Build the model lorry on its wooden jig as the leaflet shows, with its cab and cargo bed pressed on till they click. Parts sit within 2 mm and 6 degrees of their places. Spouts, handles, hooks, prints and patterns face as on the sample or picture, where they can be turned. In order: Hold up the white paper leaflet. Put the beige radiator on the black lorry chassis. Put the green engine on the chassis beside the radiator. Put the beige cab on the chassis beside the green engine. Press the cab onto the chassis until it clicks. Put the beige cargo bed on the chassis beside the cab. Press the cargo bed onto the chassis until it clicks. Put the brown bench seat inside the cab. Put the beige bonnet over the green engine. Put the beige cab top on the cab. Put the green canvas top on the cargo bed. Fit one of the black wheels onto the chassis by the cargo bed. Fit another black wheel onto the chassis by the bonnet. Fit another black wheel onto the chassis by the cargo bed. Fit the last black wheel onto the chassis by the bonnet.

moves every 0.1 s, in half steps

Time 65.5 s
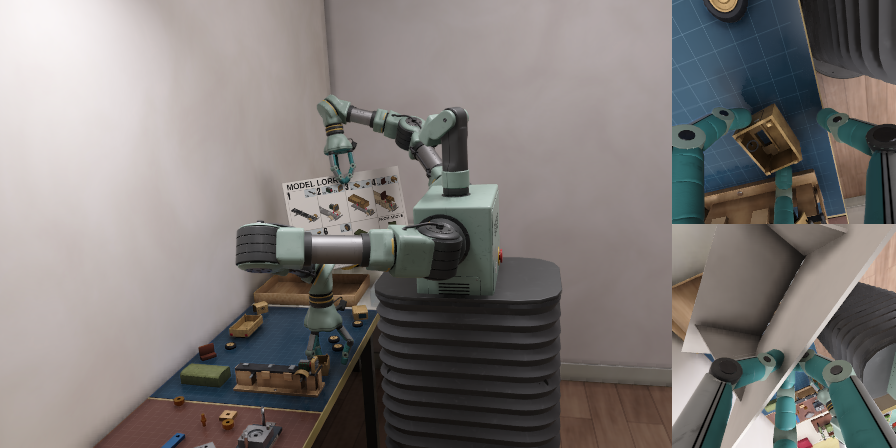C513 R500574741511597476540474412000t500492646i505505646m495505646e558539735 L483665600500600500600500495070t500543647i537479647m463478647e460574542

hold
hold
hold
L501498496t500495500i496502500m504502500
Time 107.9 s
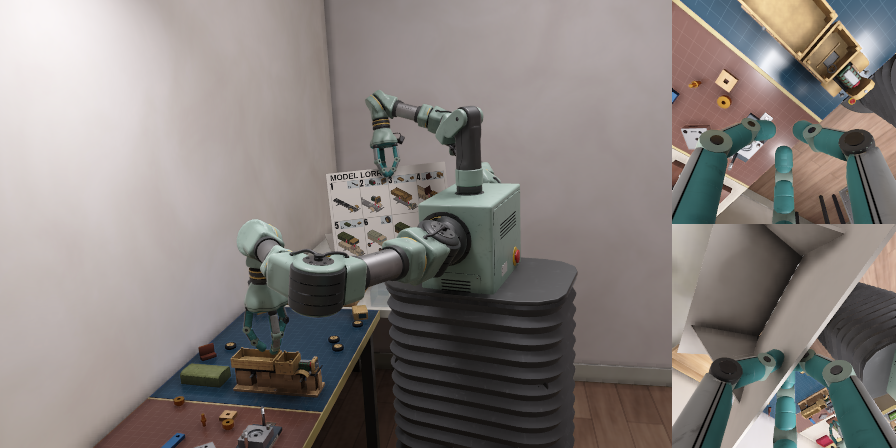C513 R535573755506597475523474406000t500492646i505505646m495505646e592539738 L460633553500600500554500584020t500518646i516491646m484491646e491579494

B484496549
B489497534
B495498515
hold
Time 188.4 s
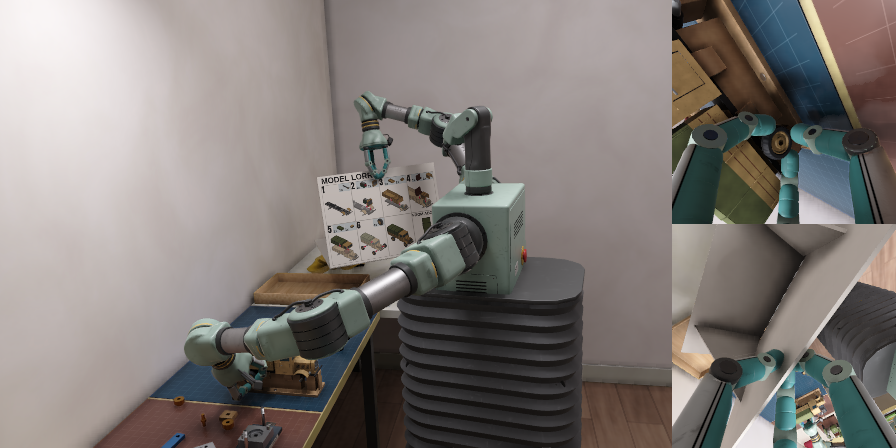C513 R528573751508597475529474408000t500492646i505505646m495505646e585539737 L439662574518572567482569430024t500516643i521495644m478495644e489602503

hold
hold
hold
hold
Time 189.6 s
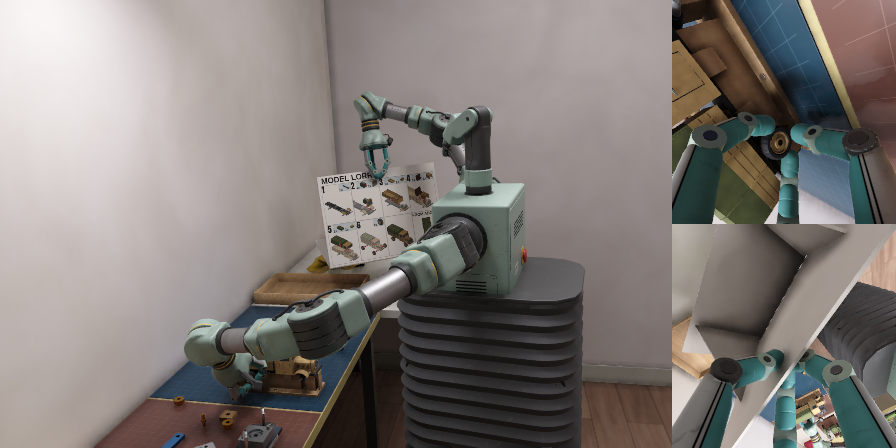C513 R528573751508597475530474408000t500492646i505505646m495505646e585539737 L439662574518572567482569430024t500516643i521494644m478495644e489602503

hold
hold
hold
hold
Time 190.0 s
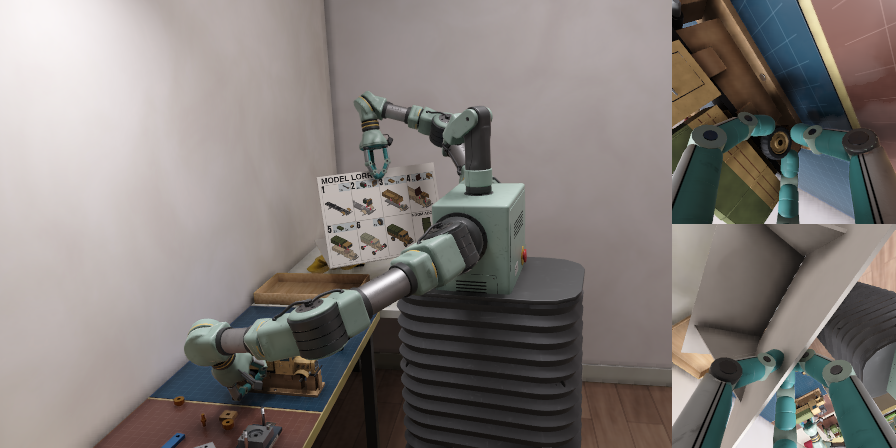C513 R528573751508597475530474408000t500492646i505505646m495505646e585539737 L439662574518572567482569430024t500516643i521494644m478495644e489602503

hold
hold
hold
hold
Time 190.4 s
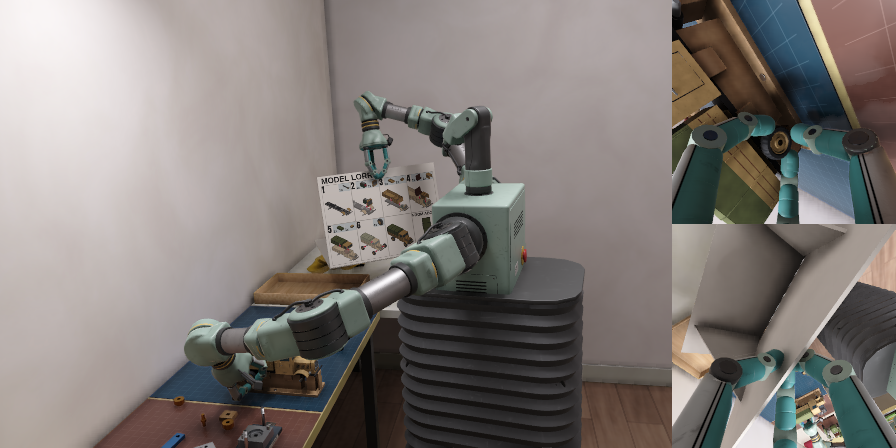C513 R528573751508597475530474408000t500492646i505505646m495505646e585539737 L439662574518572567482569430024t500516643i521494644m478495644e489602503

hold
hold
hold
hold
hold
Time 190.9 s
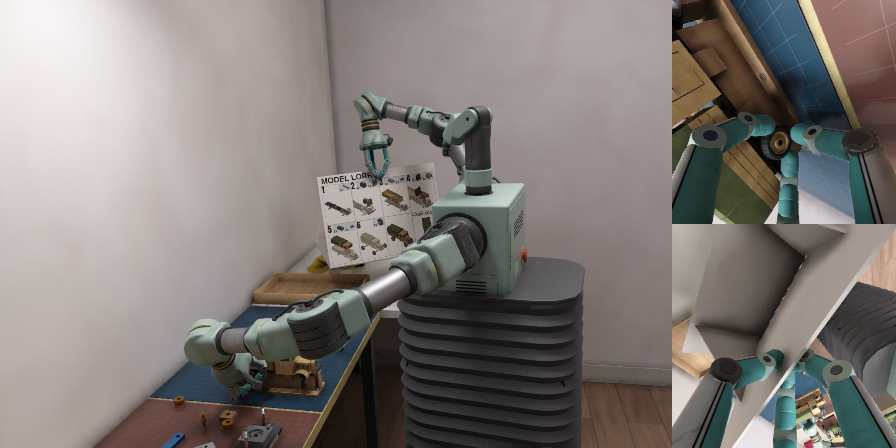C513 R528573751508597475530474408000t500492646i505505646m495505646e585539737 L439662574518572567482569430024t500516643i521494644m478495644e489602503

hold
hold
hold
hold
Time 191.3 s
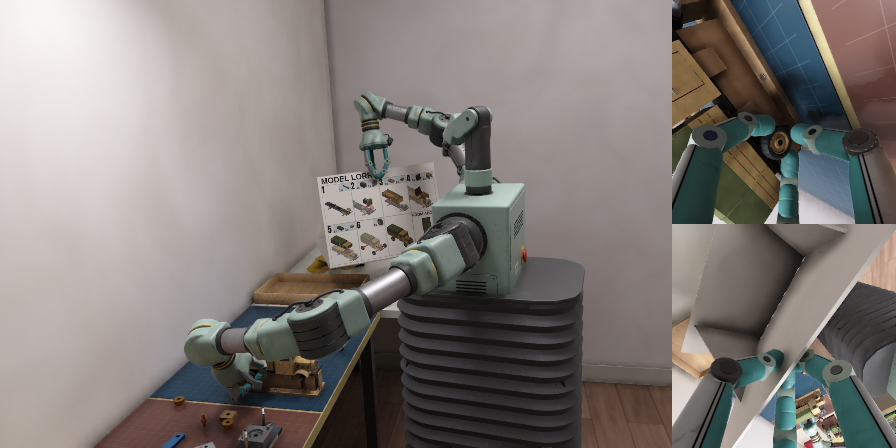C513 R528573751508597475530474408000t500492646i505505646m495505646e585539737 L439662574518572567482569430024t500516643i521494644m478495644e489602503

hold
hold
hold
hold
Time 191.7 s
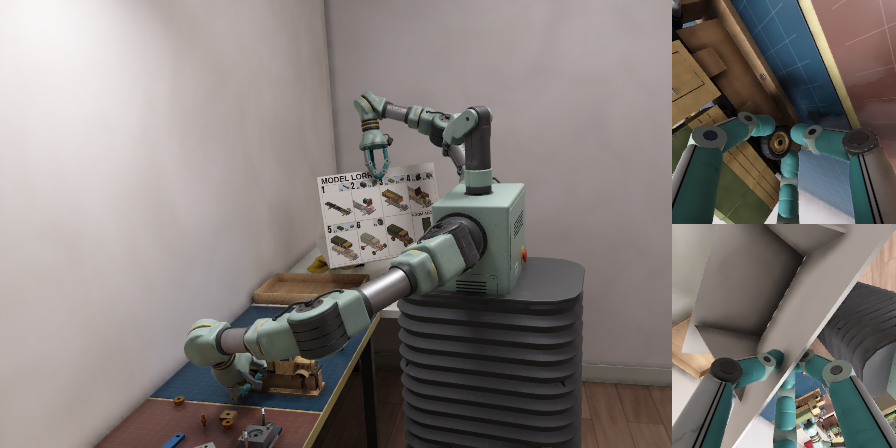C513 R528573751508597475530474408000t500492646i505505646m495505646e585539737 L439662574518572567482569430024t500516643i521494644m478495644e489602503

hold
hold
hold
L501502496t500501500i491502496m510502496
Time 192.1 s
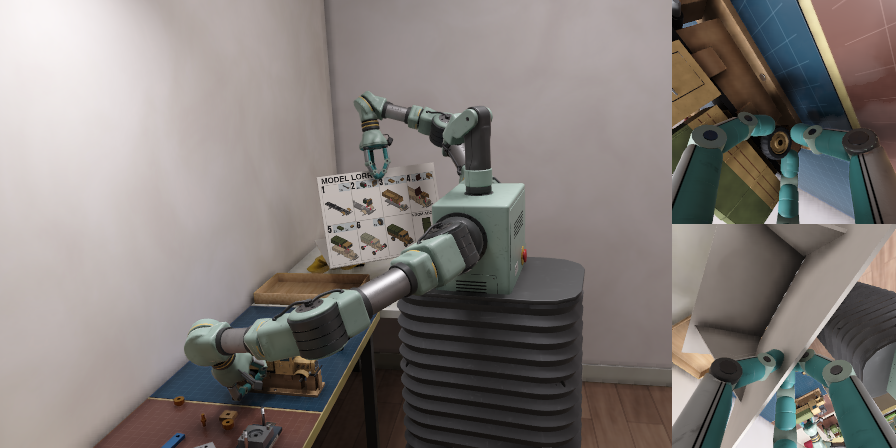C513 R528573751508597475530474408000t500492646i505505646m495505646e585539737 L439662574518572567482569430024t500516643i521494644m478495644e489602503

L500504493t500505502i496499499m505499499
L502506491t500511503i503495501m497495501
Lt500513503i505493502m494493502
L502502494i505493502m494493502
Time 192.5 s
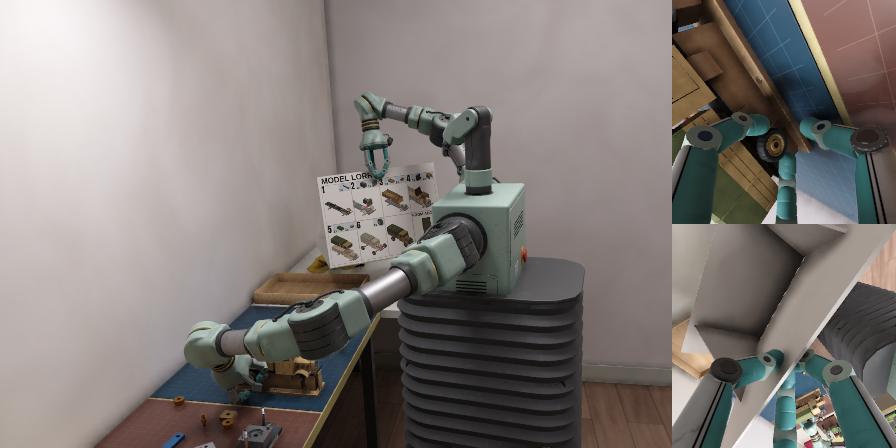C513 R528573751508597475530474408000t500492646i505505646m495505646e585539737 L439663573518572567482569430039t500528646i525488646m475489646e489602503

Lt500505501i503494501m497493501
Li501497501m500496501
Li500499500m501498500
Li500499500
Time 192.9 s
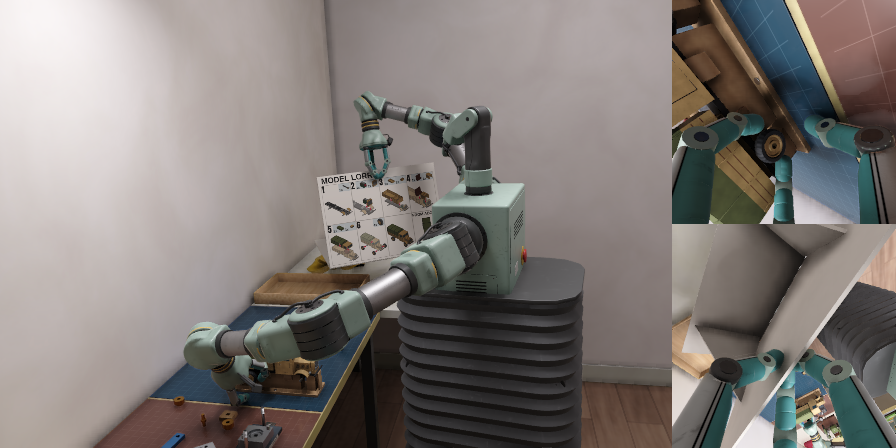C513 R528573751508597475530474408000t500492646i505505646m495505646e585539737 L438663573518572567482569430045t500531646i526485647m473484647e489603503

hold
L501496498
L499494492
L498490483503500500500
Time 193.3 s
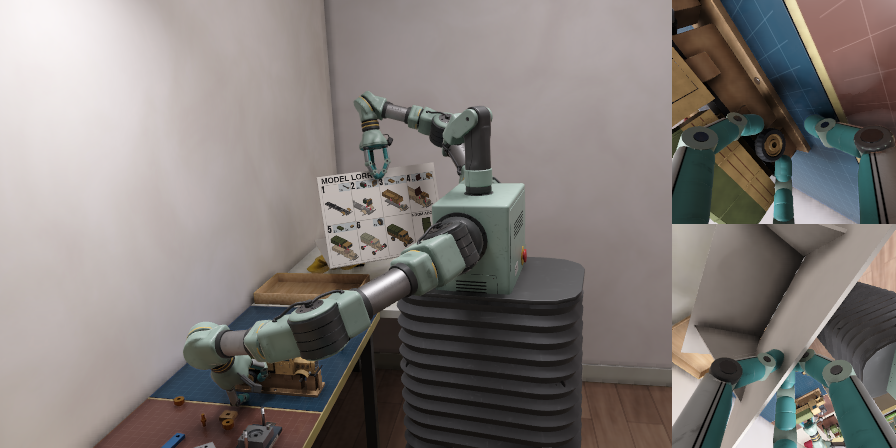C513 R528573751508597475530474408000t500492646i505505646m495505646e585539737 L438663573518572567482569430045t500531646i526485647m474484647e489602503

L495488476
L496488475503502500500
L497490480503502500500
hold
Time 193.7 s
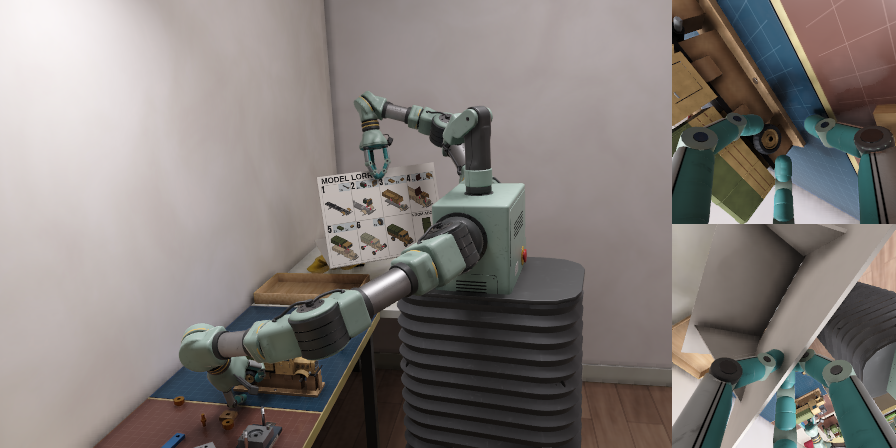C513 R528573751508597475530474408000t500492646i505505646m495505646e585539737 L437662569519571568481570431045t500531646i526484647m474484647e490602502

hold
hold
hold
Lt500496500i496502500m504503500
L502496501i496503500
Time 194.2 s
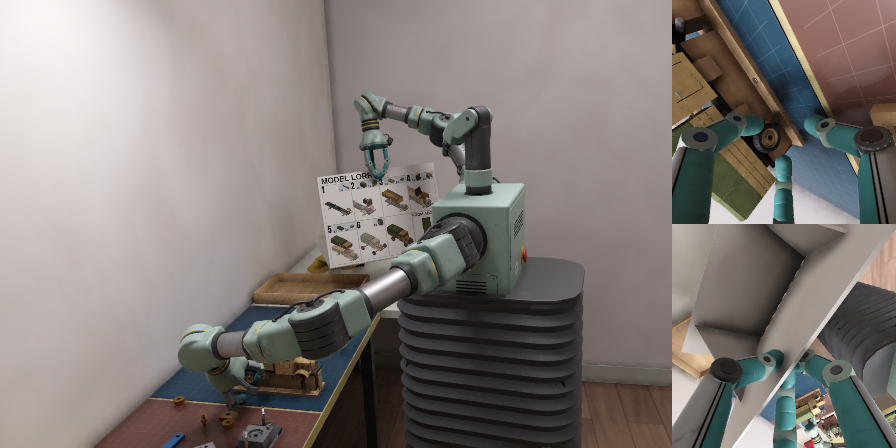C513 R528573751508597475530474408000t500492646i505505646m495505646e585539737 L437662569519571568481571432043t500530646i526485647m474485647e490602502

Lt500496500i496503500m504503500
Lt500496500i496503500m504503500
L503496500t500496500i496503500m504503500
Lt500496500i496503500m505503500
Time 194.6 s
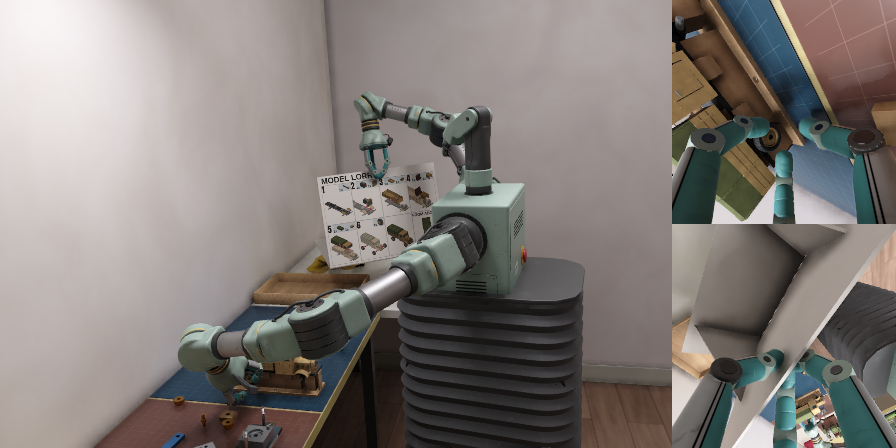C513 R528573751508597475530474408000t500492646i505505646m495505646e585539737 L437661569519571568481571432031t500524646i521488647m480488647e489602502

L504496501t500496500i495502500m505502500
Lt500496500i495502500m505502500
Lt500496500i495502500m505503500
Lt500496500i495503500m505503500
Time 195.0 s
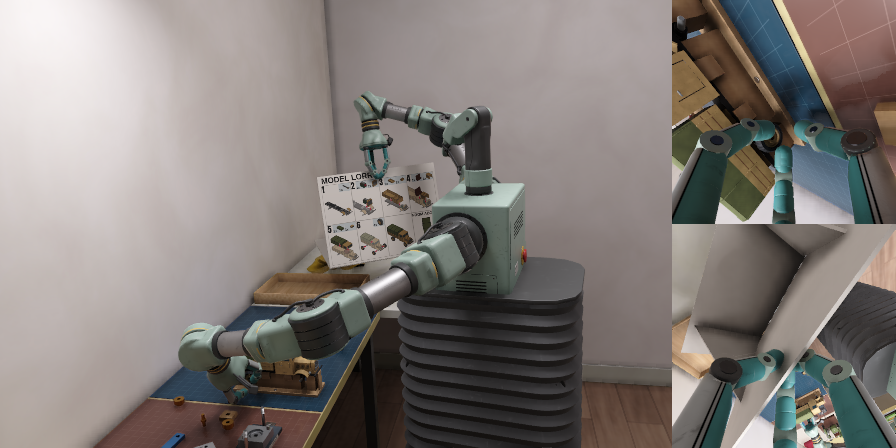C513 R528573751508597475530474408000t500492646i505505646m495505646e585539737 L437661569519571568481571432020t500519646i515491647m485491647e490602502

Lt500496500i495503500m505503500
Lt500496501i495503500m505503500
L503496500t500496501i495503500m505503500
Lt500495500i495503500m505503500
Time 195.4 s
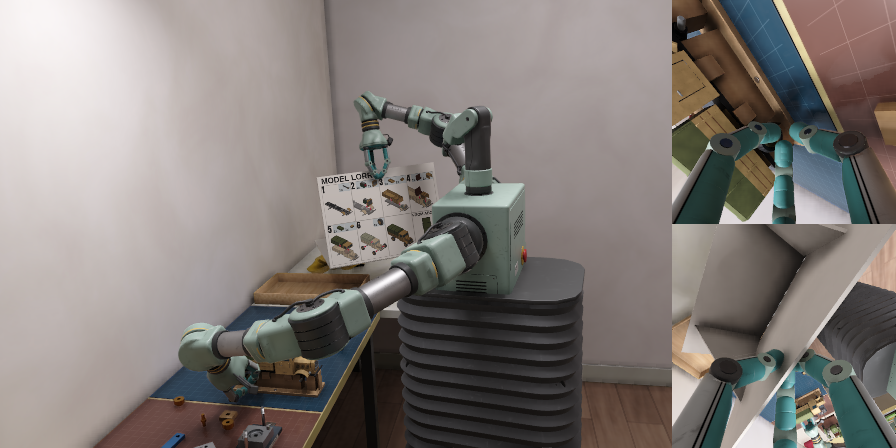C513 R528573751508597475530474408000t500492646i505505646m495505646e585539737 L437661569519571568481571432008t500514647i510494647m491495647e490602502

L502496504t500494499i495503499m505503499
L504496508t500494499i495503499m504503499
L505498514t500495500
L507498518t500495500
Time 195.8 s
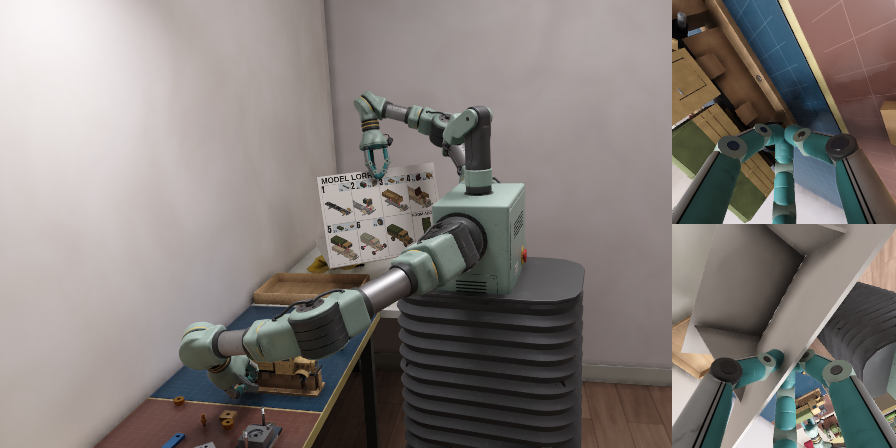C513 R528573751508597475530474408000t500492646i505505646m495505646e585539737 L438661571519571568481571432000t500509647i507496648m493497648e489602502

L508498519t500497499i496502498m505502498
L510496520t500496497i493504496m508504496
L510494523t500495497
L511494526i493503497
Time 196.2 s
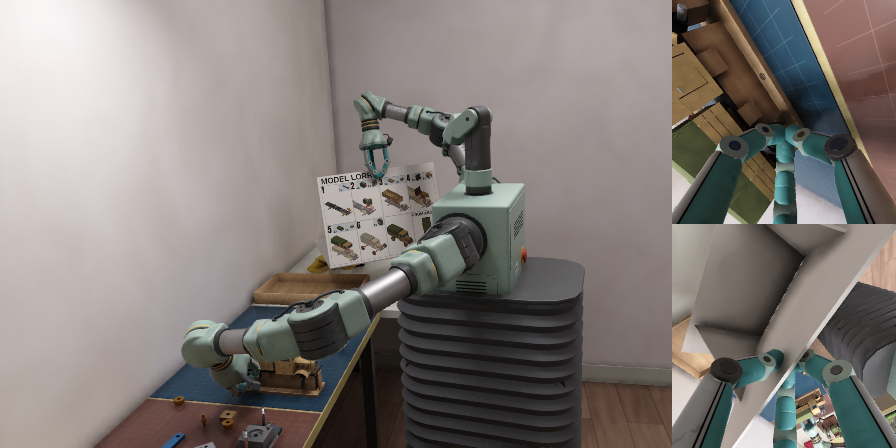C513 R528573750508597476530474408000t500492646i505505646m495505646e585539737 L438661573519571568482570431000t500509647i506498647m494498647e489602503

L511494526
L511494528
L513494532t500494497m507500497
L514494538i494499498
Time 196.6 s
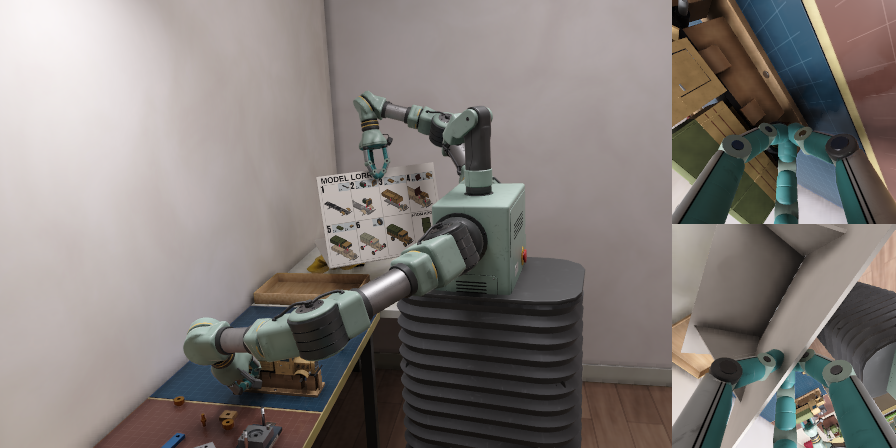C513 R528573750508597476530474408000t500492646i505505646m495505646e585539737 L439661574518571568482570431000t500511648i505502646m494501646e489602503

Lm506498498
L513496532i495497498m505497498
L510498520t500492497
L508500509t500492496i496496499
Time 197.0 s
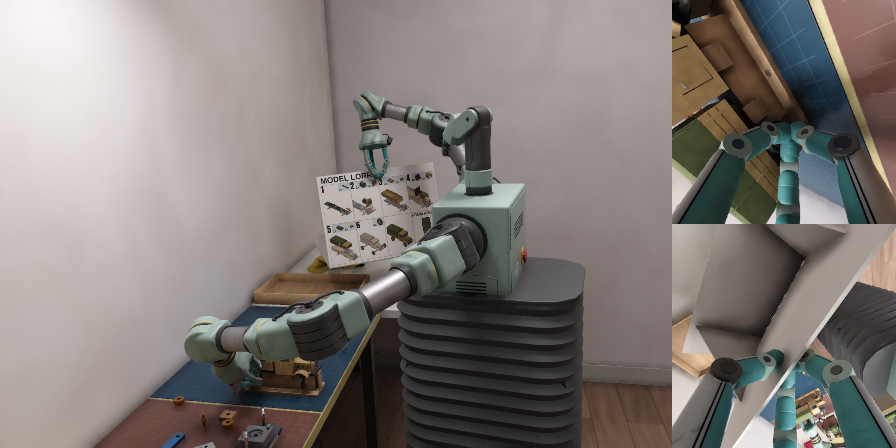C513 R528573750508597476530474408000t500492646i505505646m495505646e585539737 L439660575518572567482570431001t500513649i506504645m494504645e489602503

L504500498m504496499
L501500488i496496499
L497494480503500500500t500493497i497497499
L496488472m503499499
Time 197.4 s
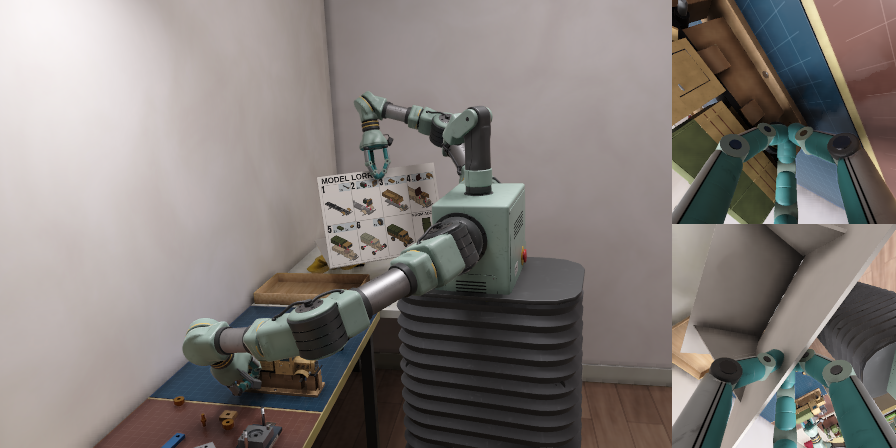C513 R529574751508597475529474408000t500492646i505505646m495505646e585539737 L438661574519571568481570431000t500511647i506500646m495500645e489602503

L494476465
L493470462i498502498m502501498
L494474471t500496498i498502498
hold
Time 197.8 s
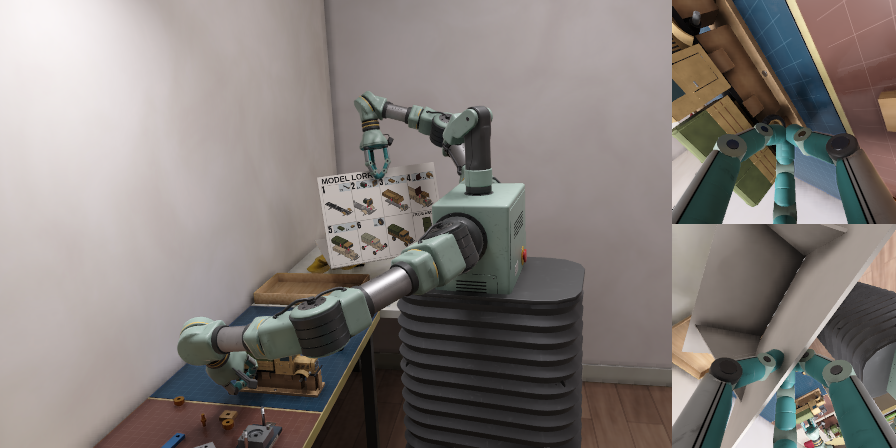C513 R529573751508597475529474408000t500492646i505505646m495505646e585539737 L437657569518571568482571432000t500510647i507498646m494498646e490600501

L500490493
hold
hold
hold
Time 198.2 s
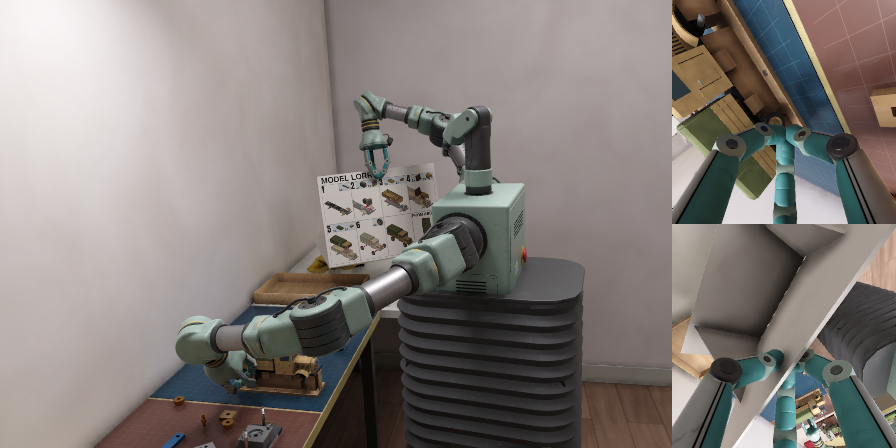C513 R528573751508597475530474408000t500492646i505505646m495505646e585539737 L437656568518571568482571432000t500510647i507498646m494498645e490600501

L501482496m503502499
L495462494499502502500t500503499i504498500m496498500
L484434501497506510500t500515501i516491502m484491502e490468507
L476412515492512521500t500517499i523486501m477486501
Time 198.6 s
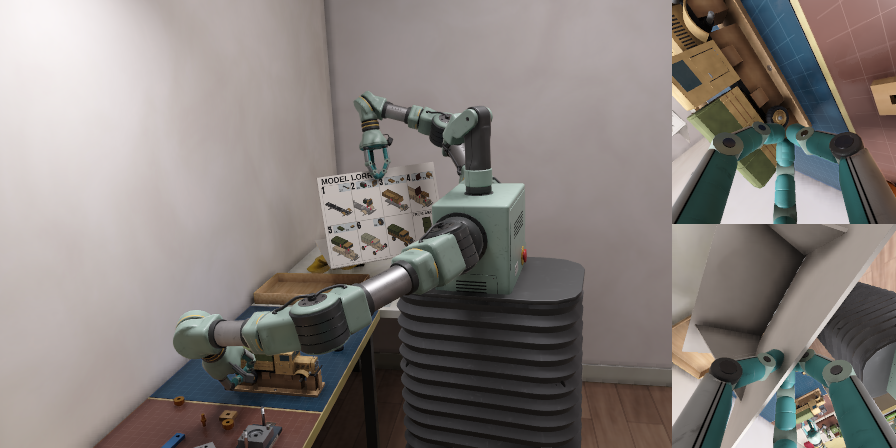C513 R528573751508597475530474408000t500492646i505505646m495505646e585539737 L436652567518571568480570432009t500514647i511496646m489496646e490598501

L469402547479518537500t500519500m480488501
L465404579463522552500
L463420605450526563500t500506500i504497500m496497500
L464438624442526567500
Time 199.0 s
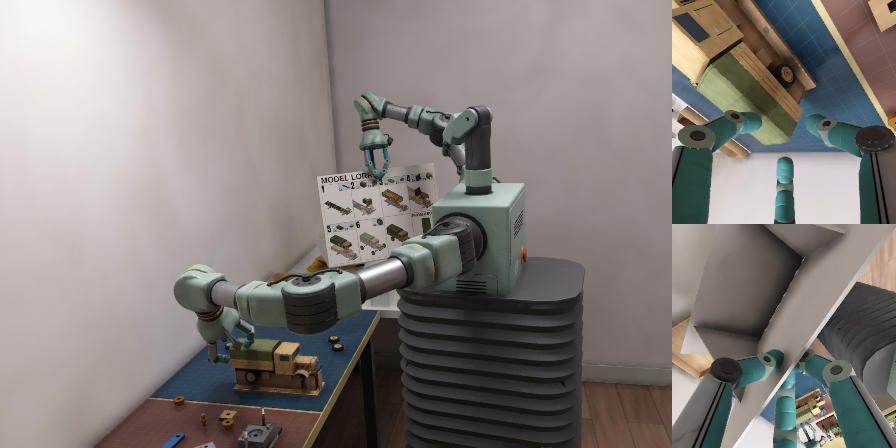C513 R528573751508597476530474408000t500492646i505505646m495505646e585539737 L430639577507584554458551425050t500532647i530484647m470484647e485590506

L466458635439528567500i499500500m501500500
L466474642436528565500i499500500
L469490644433528562500t500499500
L470504646431526558500m501500500
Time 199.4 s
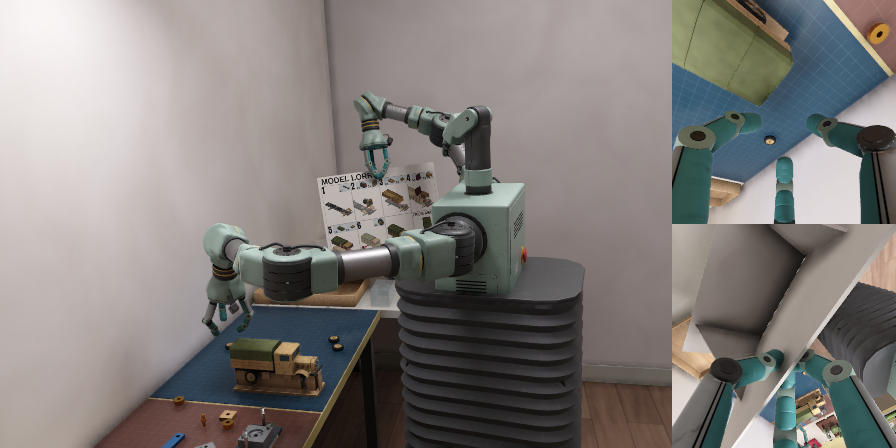C513 R528573751508597475530474408000t500492646i505505646m495505646e585539737 L424635598482596523436506424049t500533646i529484647m471484647e474581525

L472520647431526555500i499500500
L472534644429524551500m501500500
L472550640429522547500i499500500
L475564636432520544500
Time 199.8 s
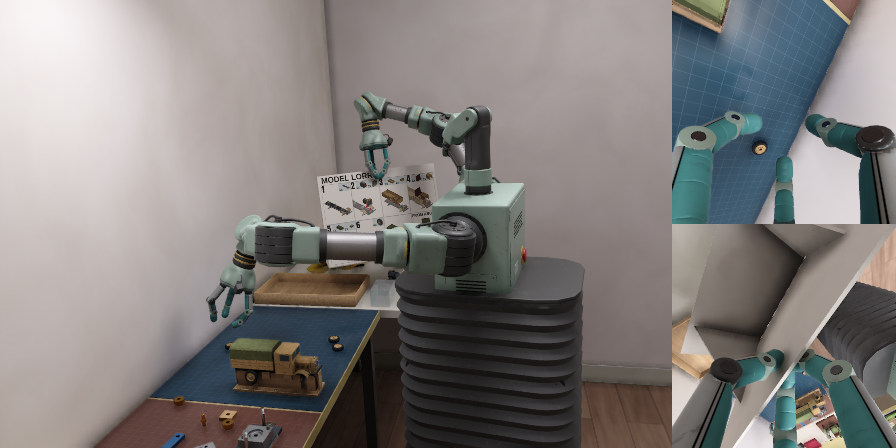C513 R528574751508597475530474408000t500492646i505505646m495505646e585539737 L418640620456590491431460440048t500532646i528484647m472484647e467575559

L477578623439516537500
L481586606447514530500
L486584582460508523500
L491576558475504516500
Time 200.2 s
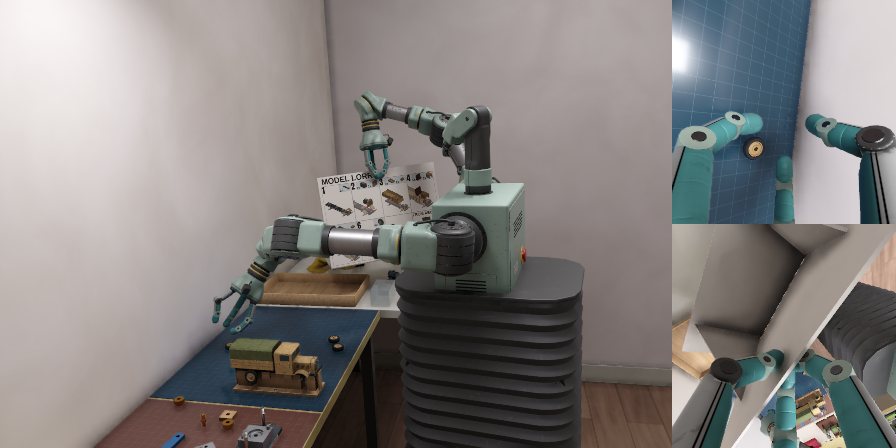C513 R528574751508597475530474408000t500492646i505505646m495505646e585539737 L414652637440574469436433462048t500532646i528484647m472484647e472583593

L495562536487502510500
L498548519
L500530507
L502516501
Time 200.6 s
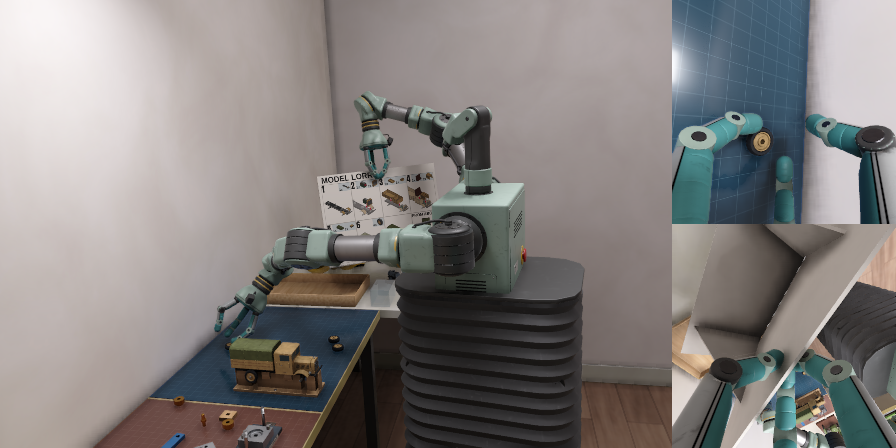C513 R528573751508597475530474408000t500492646i505505646m495505646e585539737 L413661642437569465439428467048t500532646i528484647m472484647e477592603

L501506498500500500500
hold
L502498497
hold
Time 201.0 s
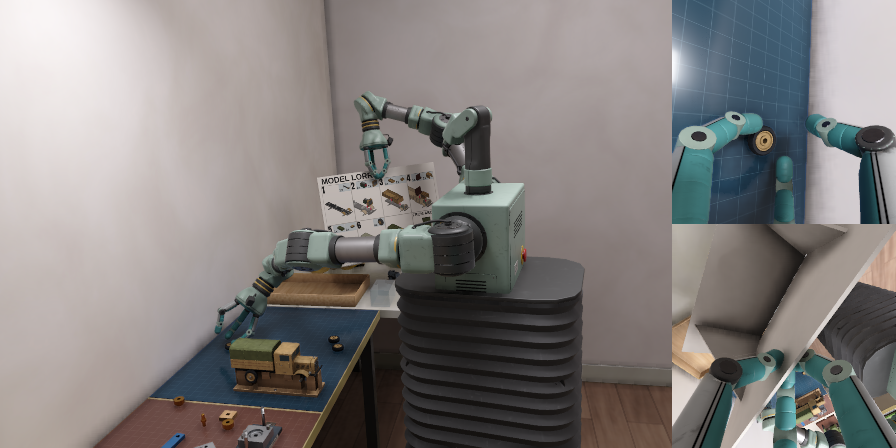C513 R528573751508597475530474408000t500492646i505505646m495505646e585539737 L413662643437569465439428467048t500532646i528484647m472484647e477593603

hold
hold
L502496494
hold
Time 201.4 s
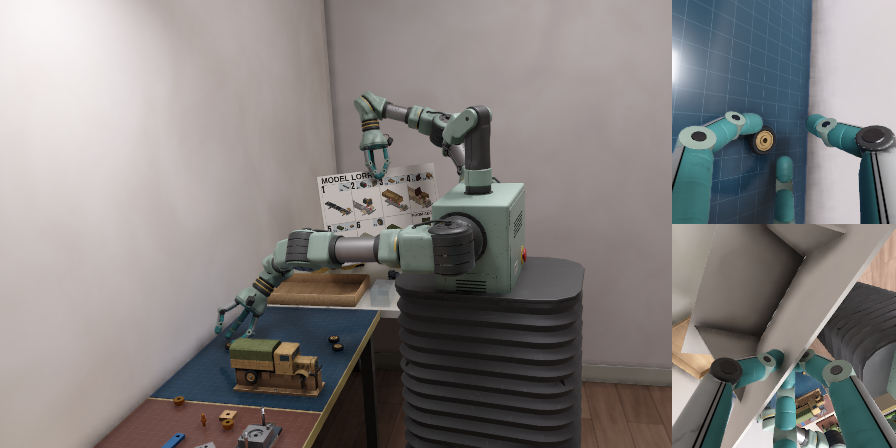C513 R528573751508597475530474408000t500492646i505505646m495505646e585539737 L413662643437569465439428467048t500532646i528484647m472484647e477593603

hold
L502496494
hold
hold
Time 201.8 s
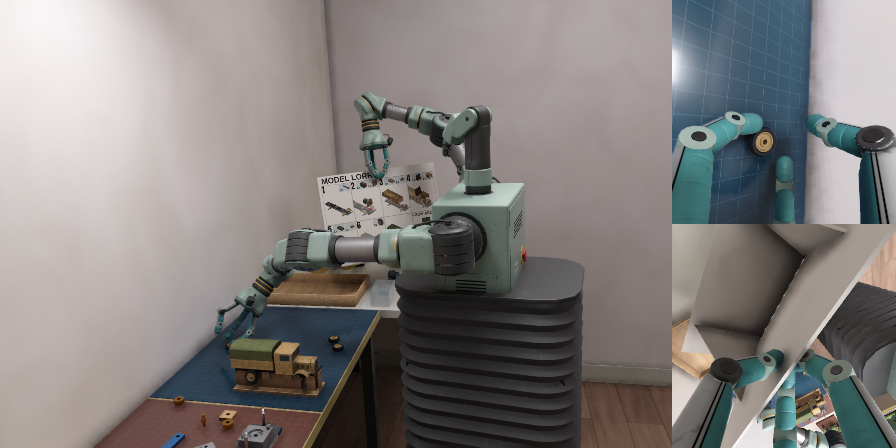C513 R528573751508597475530474408000t500492646i505505646m495505646e585539737 L413662642437569465439428467048t500532646i528484647m472484647e477593603

hold
L502504497
L502510497
L502516497
